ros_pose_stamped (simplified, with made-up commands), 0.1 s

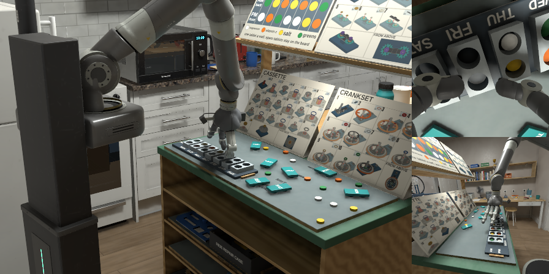R 559 -17 59, 7 12 -99, 49 86 14, 34, tips 0 -30 157, 30 122 159, 0 27 160, -30 120 161. Base. Camera -692 -1242 702, 65 69 -32, 73 -69 0
pose: {position: {x: 0.5590, y: -0.0171, z: 0.0586}, orientation: {x: 0.256, y: 0.964, z: 0.066, w: 0.017}}
gripper: {position: 0.0338}
thumb: {thumb_x: 0.0000, thumb_y: -0.0300, thumb_z: 0.1574}
index: {index_x: 0.0303, index_y: 0.1221, index_z: 0.1594}
middle: {middle_x: 0.0000, middle_y: 0.0271, middle_z: 0.1600}
ring: {ring_x: -0.0303, ring_y: 0.1198, ring_z: 0.1613}
base: {forward: 0.0000, left: 0.0000, turn_left: 0.000}

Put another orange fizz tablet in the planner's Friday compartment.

pose: {position: {x: 0.5768, y: -0.0730, z: 0.0584}, orientation: {x: 0.257, y: 0.964, z: 0.066, w: 0.017}}
gripper: {position: 0.0339}
thumb: {thumb_x: 0.0000, thumb_y: -0.0298, thumb_z: 0.1575}
index: {index_x: 0.0303, index_y: 0.1241, index_z: 0.1573}
middle: {middle_x: 0.0000, middle_y: 0.0273, middle_z: 0.1598}
ring: {ring_x: -0.0303, ring_y: 0.1250, ring_z: 0.1574}
